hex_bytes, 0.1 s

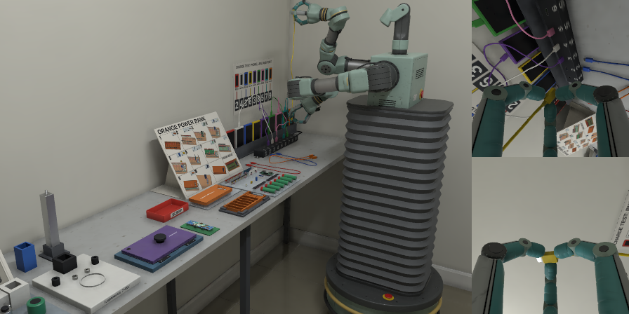R 270 -26 2296, -84 -7 54, -32 86 -39, 17, tips 0 -17 132, 14 6 130, -15 9 132. L 285 492 2306, -73 64 24, 60 77 -24, 17, tips 0 17 133, 14 -8 133, -14 -9 133. Base. Camera 679, 0 29 96, 100 0 0

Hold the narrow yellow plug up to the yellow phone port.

800800800800800800FB5800800800800800800800800800800800800800800800E14800800800800800800800800800800800800
